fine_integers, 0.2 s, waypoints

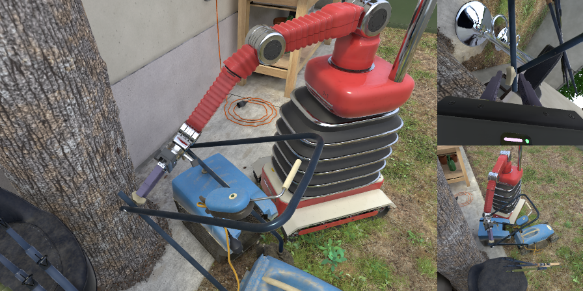R 904 228 590, 74 56 -38, 2 54 84, 44. Camera 805 917 1348, -19 -74 -65, -96 26 -2
90432,22759,58993,5237,20919,11211,4358

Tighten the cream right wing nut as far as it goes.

91168,23179,58793,5421,20854,11226,4357
